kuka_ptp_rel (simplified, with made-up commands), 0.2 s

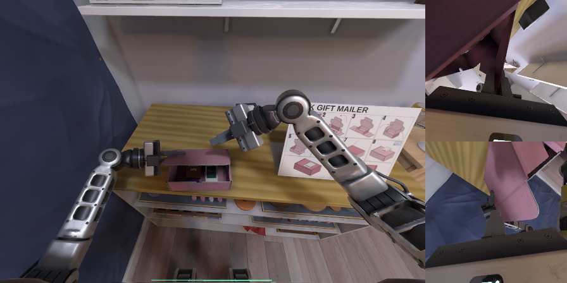R joints 37 30 -37 119 75 -77 109, 394 -7 1040, 10 76 -64, -72 -39 -57, 0. L joints 2 20 -2 102 90 -73 55, 420 110 935, 27 -93 -26, 63 -3 77, 9. Torso joints 474. Base. Head 0 48. Camera 119 0 1345, 67 0 -74, 0 -100 0

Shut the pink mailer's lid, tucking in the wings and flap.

R: PTP_REL {A1 5.22, A2 -7.64, A3 -9.17, A4 -0.60, A5 -9.44, A6 -2.65, A7 1.69}
R: GRIP(0.1)
L: GRIP(0.1)
